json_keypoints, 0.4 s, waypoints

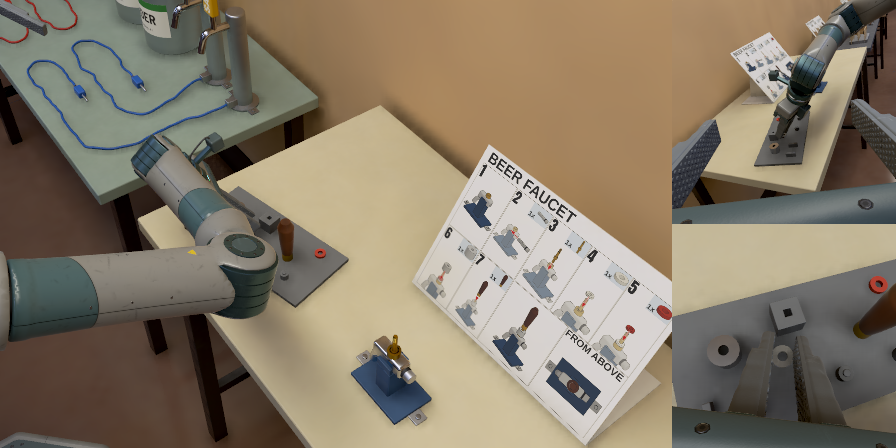R 653 -9 44, 56 -12 -82, -21 -98 0, 19. L 409 358 328, 43 -89 -15, -90 -42 -9, 128. Base. Camera 143 -991 1209, 40 55 -73, 81 -59 0
{"right": {"points": [585.9, 5.0, 142.8, 657.1, 10.3, 44.3, 648.9, -28.1, 44.2]}, "left": {"points": [356.6, 464.3, 346.9, 341.8, 326.4, 321.6, 475.2, 389.0, 335.2]}, "base": [0.0, 0.0, 0.000]}

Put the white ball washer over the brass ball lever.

{"right": {"points": [544.9, -133.9, 223.8, 607.9, -126.3, 120.4, 602.3, -161.4, 120.5]}, "left": {"points": [356.4, 463.8, 347.3, 341.6, 325.9, 321.8, 475.0, 388.5, 335.6]}}
